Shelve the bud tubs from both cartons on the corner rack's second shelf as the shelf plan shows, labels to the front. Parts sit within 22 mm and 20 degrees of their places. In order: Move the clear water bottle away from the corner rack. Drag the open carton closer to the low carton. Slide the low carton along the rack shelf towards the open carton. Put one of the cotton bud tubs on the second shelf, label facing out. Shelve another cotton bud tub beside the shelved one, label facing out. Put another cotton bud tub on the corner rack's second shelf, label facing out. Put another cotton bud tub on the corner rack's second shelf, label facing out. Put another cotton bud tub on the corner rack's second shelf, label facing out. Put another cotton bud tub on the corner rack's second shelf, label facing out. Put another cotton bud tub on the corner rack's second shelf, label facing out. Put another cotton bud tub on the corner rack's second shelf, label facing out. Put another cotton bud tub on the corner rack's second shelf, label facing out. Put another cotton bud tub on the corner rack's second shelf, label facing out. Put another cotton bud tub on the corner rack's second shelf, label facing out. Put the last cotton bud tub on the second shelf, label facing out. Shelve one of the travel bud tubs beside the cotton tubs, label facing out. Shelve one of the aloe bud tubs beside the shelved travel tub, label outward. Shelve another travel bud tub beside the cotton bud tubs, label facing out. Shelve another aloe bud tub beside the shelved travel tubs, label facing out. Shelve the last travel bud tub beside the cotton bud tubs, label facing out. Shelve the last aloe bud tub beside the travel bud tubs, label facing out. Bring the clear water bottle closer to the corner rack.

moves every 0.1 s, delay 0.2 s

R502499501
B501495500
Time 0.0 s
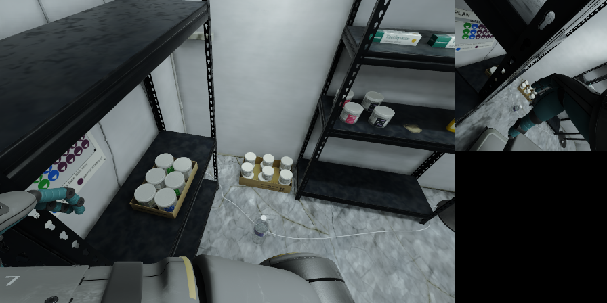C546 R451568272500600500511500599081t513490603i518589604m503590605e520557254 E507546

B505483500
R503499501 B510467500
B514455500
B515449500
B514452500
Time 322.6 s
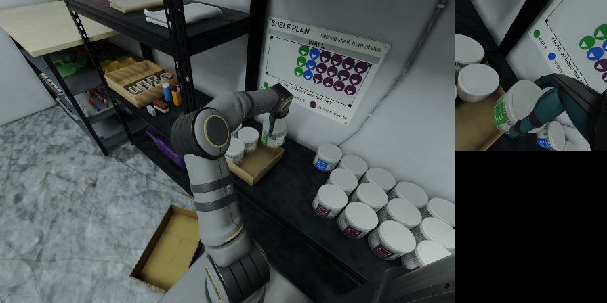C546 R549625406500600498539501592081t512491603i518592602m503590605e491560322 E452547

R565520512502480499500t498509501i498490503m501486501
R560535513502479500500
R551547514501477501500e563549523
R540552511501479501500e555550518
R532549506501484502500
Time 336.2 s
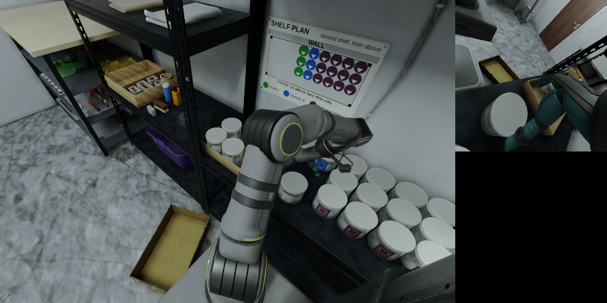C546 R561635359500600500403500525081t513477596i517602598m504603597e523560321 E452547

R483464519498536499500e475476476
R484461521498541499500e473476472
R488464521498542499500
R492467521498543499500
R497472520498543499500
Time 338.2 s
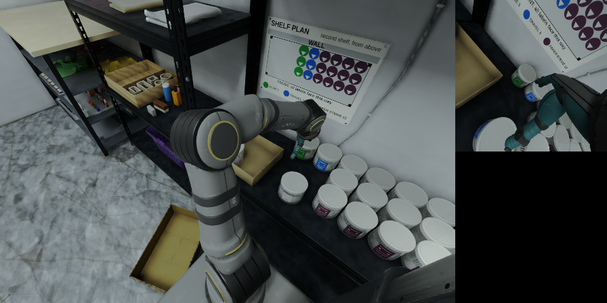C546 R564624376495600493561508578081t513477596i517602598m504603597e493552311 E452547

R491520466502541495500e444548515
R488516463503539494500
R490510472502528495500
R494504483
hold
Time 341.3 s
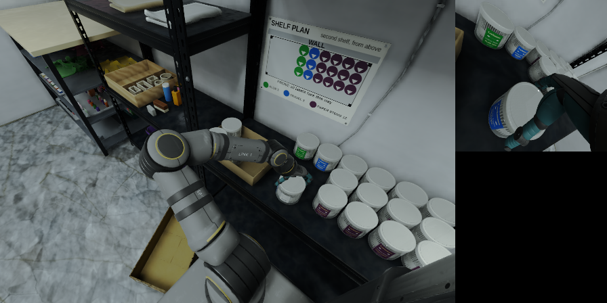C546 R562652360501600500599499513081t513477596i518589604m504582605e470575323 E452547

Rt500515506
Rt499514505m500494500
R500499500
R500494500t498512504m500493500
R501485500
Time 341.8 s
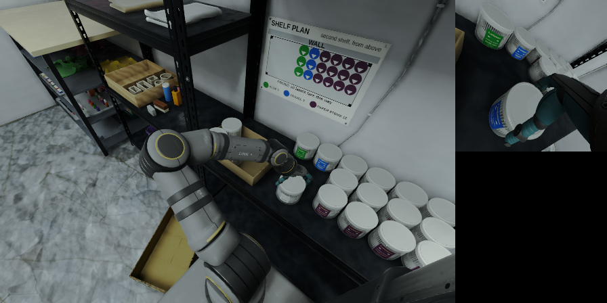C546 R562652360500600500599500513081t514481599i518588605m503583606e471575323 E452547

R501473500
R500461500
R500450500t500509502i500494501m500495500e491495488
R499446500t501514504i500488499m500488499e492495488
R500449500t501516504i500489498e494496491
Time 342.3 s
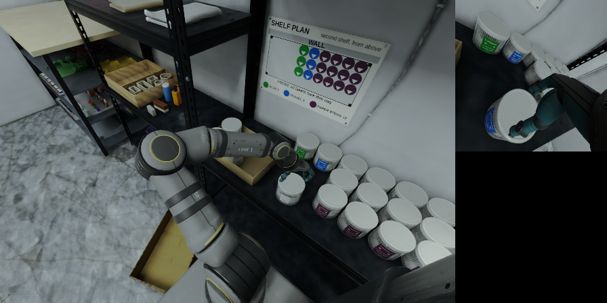C546 R562644360500600500599500514073t512492603i517577607m503577606e469574321 E452547

R500464500t500504501i500511497m500499500
Rt499499499i501512498m500499500
Rt499497498i500504499m500495500
Rt500501499i500498499m500495500
Rt500503500i500496500m500495500
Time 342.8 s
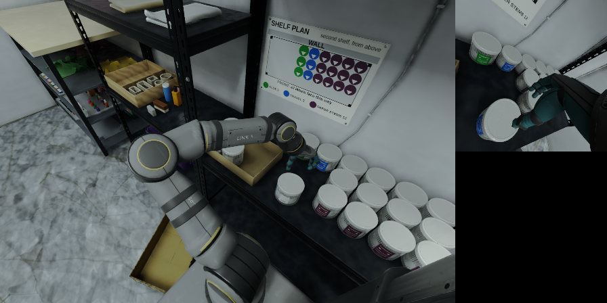C546 R562628360500600500599500513060t513501605i518579606m503569605e467572317 E452547

Rt500505500i500495500m500495500
Rt500505500i500495500m500495500
Rt500505500i500495500m500495500
Rt500505500i500495500m500495500
Rt500505500i500495500m500495500
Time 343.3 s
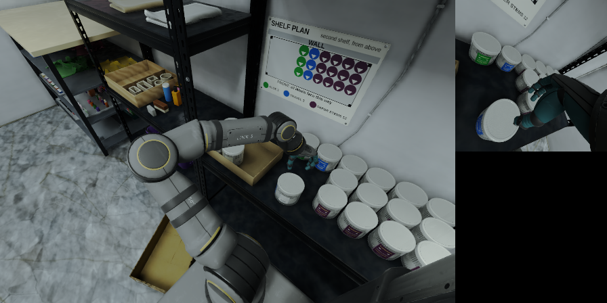C546 R562628360500600500599500513048t513506605i517572605m503561605e467572317 E452547

Rt500505500i500495500m500495500
Rt500505500i500495500m500495500
Rt500505500i500495500m500495500
Rt500505500i500495500m500495500
Rt500505500i500495500m500495500
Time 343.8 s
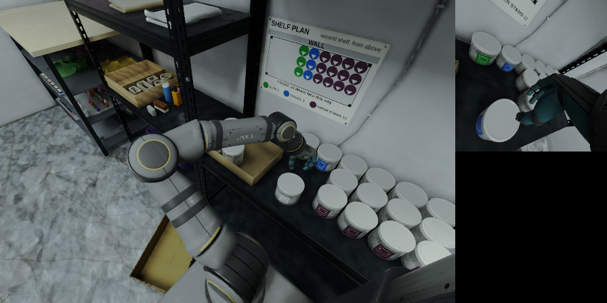C546 R562628360500600500599500513032t513513605i517564605m503553605e467572317 E452547

Rt500505500i500495500m500495500
Rt500505500i500495500m500495500
Rt500505500i500495500m500495500
Rt500505500i500495500m500496500
Rt500506500i500495500
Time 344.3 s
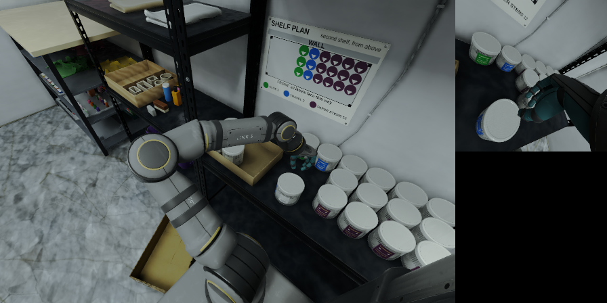C546 R562628360500600500599500513018t513520605i517556605m503545605e467572317 E452547

Rt500506500i500494500
Rt500506500i500494500
Rt499506500i500494500
R499502500t499499500i500503500m500510500
R496508499t500492500i500511500m500513500
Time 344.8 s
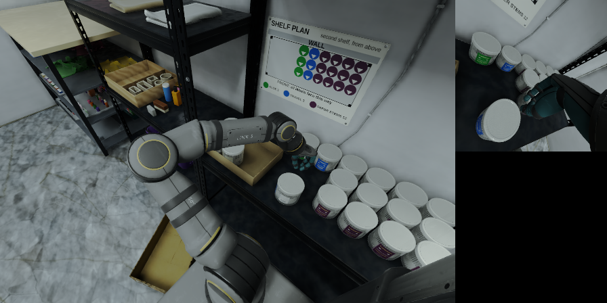C546 R562628360500600500599500513004t513529605i517548606m503542605e467572317 E452547

R492515497t500485500i500516500m500516500
R490520496t500482500i500518500m500516500
R490520496t500481499i500518499m500518500
R493514497t500481499i500518499m500520500
Rt500481500i500518500m500521500
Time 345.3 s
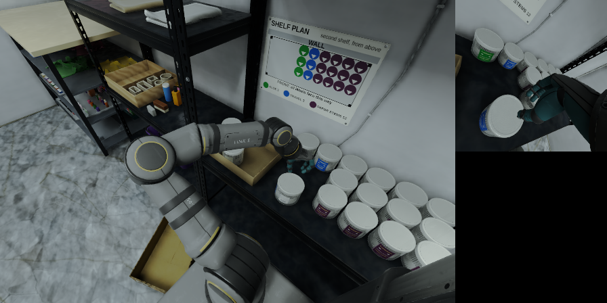C546 R560633359500600500599500514036t513514605i517565606m503562605e466573317 E452547

Rt500482498i500515499m500521499
Rt500483494i500517494m500519495
Rt501484492i500516491m500516493
Rt499487493i500515492m500512493
Rt500492495i501512492
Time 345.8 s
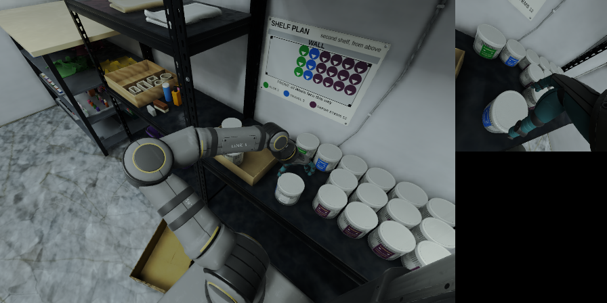C546 R558635358500600500599500514081t513486602i517590604m503593603e465574316 E452547

Ri501507495
Ri500505496
Ri500503497
Ri500503497
Ri500503497
Ri500503497
Ri500503497
Ri500503497
Ri500503497
Ri500503497
Ri501503497
Ri501503497
Ri501503497
Ri500503497
Ri500503497
Ri500503497
Ri500503497
Ri500503497
Ri500503497
Ri500503497
Ri500503497
Rt500503502i500498500m500497502
Ri500498500
Ri500499500
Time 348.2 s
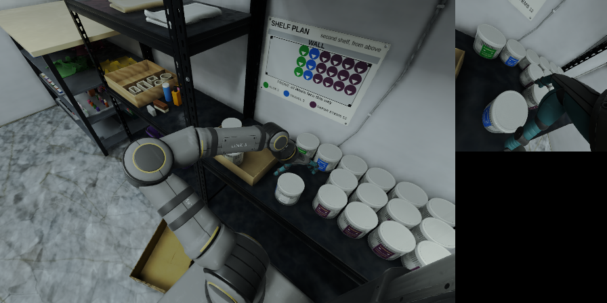C546 R558635358500600500599500514081t513476595i517601598m503602598e465574316 E452547

Rt501501501i501501498
Ri501501498
Rt500500501i500501498
Rt499500500i500501498
Ri500501498
R500501501i500504497
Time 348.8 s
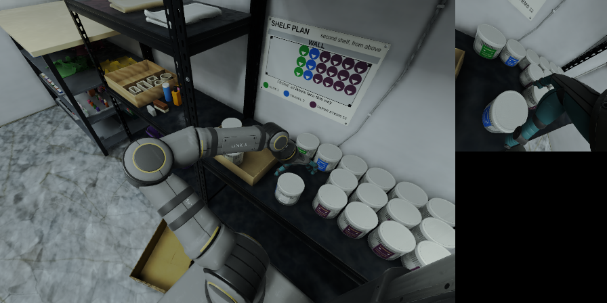C546 R558635358500600500599500514081t514479598i518595601m503599599e465574316 E452547

R500513501499502501500t499497498i500511493m500503498
R500527501499504501500
R500538500t500497498i501508494
R499540500500503500500i501505496
R499535500
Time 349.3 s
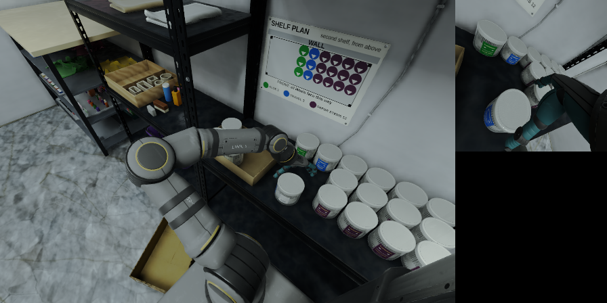C546 R558640359500600500599500511081t512477596i517601598m503602598e465575317 E452547

R499528500500501500500t500502501i500497502m500498502
R500519500t500505503i500483507m500495503
R500511500i500484507m500495503
Rt500504502i500493503m500495503
Rt500502501i500501500m500495503
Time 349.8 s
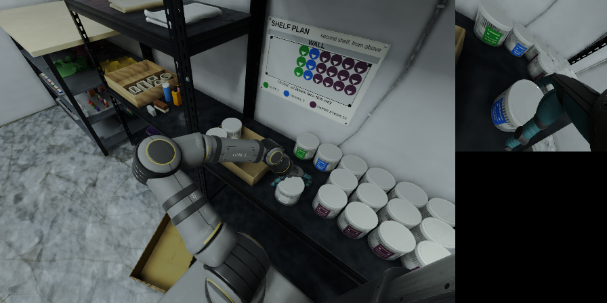C546 R558652358500600500600500509081t512479597i518594602m503599600e466578321 E452547

Rt500497498m500495503
Rm500495503
Rm500495502
Rm500495501
Rm500495501
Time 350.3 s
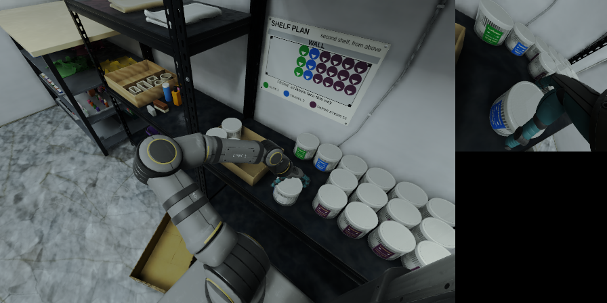C546 R558653359500600500600500509081t513478597i518592603m503592604e467578322 E452547

Rm500496501
Rm500494500
hold
Rm500495500
Rt500501500i500497501m500499500
Rt500506502i500493502m500498500
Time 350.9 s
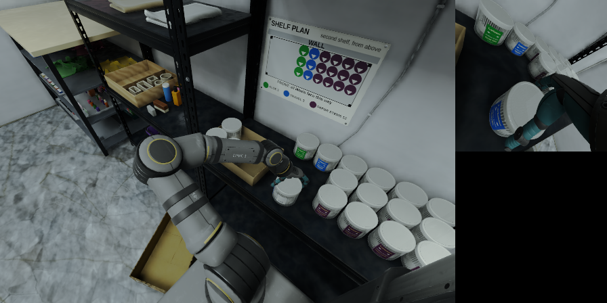C546 R558653358499600500600501509081t513477596i518592603m503583605e467578322 E452547

Rt500511505i500490503m500496500
Rt500514506i499490503m500493501
Rt500511504
R500498500t499511504i499488503m501490500
R500493500t498509503i499486503
R500484500
R500473500e494499493
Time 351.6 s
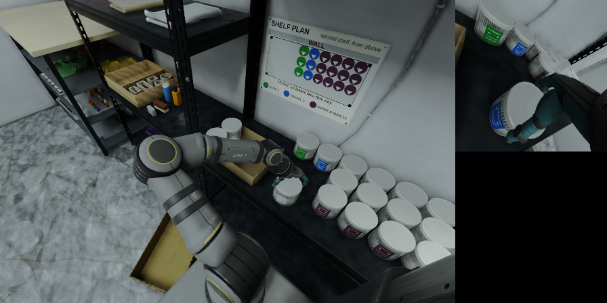C547 R557654360499600500600501509081t514484600i518589604m503583606e465579324 E452547

R500469501
R500476500
R500486501
hold
hold
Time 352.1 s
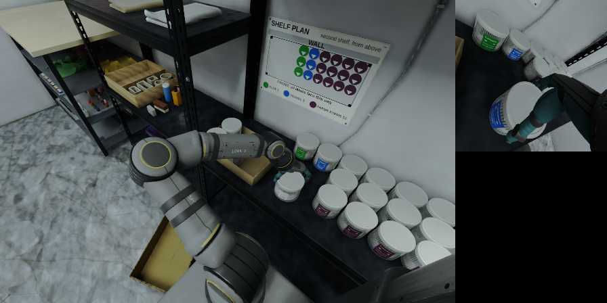C546 R558644359499600500600501509081t513484600i518586605m503583606e465577319 E452547

Rt497508502m501489500
hold
R508502510499493501500
R519504523499483502500
R528504535499474502500
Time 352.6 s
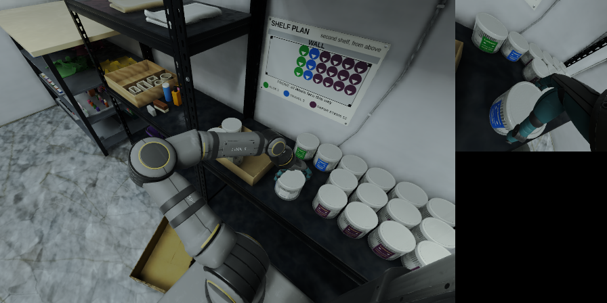C546 R558643359499600499600501509081t513484600i518586605m503583606e465577319 E452547

R530501541499468501500t498507502
R528496540500466500500
R524491537501465500500
R520486532502465500500
R516483528502465500500
